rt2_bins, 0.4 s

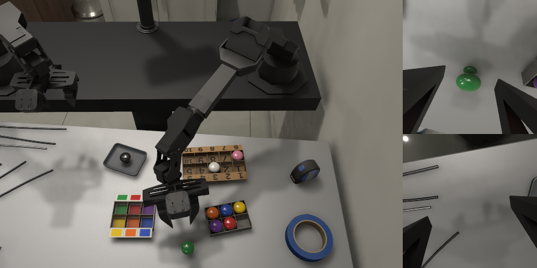R 313 -172 167, -3 2 -100, -1 100 2, 66. L 599 153 58, 49 11 -87, -19 98 1, 42. Camera 865 195 805, -58 1 -82, 1 100 0

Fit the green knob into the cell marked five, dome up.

0 128 128 128 128 128 128 0 156 140 124 128 129 122 91
